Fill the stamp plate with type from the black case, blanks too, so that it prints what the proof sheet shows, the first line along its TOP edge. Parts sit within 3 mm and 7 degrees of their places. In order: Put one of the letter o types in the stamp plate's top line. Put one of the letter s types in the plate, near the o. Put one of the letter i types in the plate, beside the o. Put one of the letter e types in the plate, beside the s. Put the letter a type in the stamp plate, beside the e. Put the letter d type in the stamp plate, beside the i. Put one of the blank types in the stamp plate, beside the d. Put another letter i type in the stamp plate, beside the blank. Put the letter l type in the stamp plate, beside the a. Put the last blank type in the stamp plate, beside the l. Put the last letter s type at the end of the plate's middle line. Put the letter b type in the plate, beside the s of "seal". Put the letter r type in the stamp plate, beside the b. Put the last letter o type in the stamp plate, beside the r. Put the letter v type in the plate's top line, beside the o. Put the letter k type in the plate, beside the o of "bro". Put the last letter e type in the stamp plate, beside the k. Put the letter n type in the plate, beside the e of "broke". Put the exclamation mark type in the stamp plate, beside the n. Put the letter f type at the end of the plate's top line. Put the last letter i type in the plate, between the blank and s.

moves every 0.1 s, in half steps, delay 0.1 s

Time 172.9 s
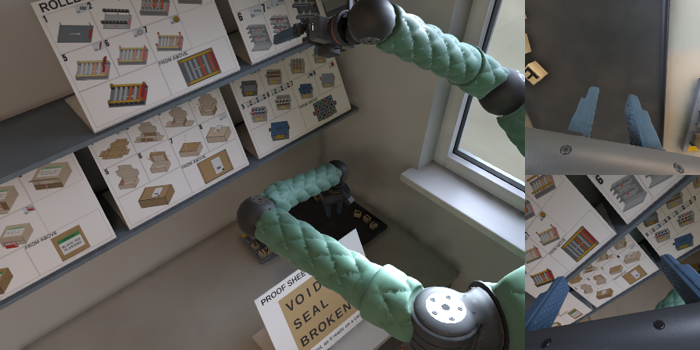C543 R513627496438551560578546542110e646668499 L552843565500600499405500468033e489740469

L594522546502572501500e590534567
L572520533503554500500
L543514518503532500500
L521510508500516500500
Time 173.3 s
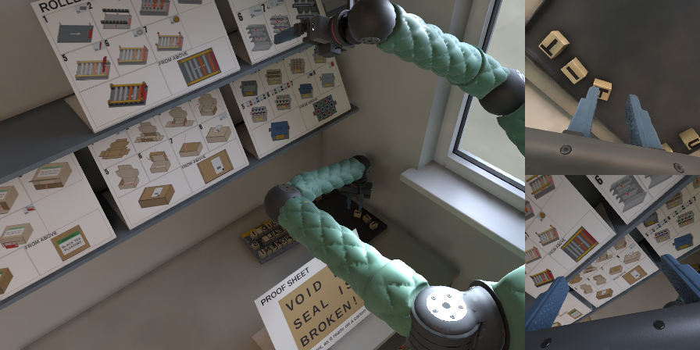C543 R513627496438551560578546542110e645668499 L576849577500600500405500530033e506744483

hold
hold
hold
hold
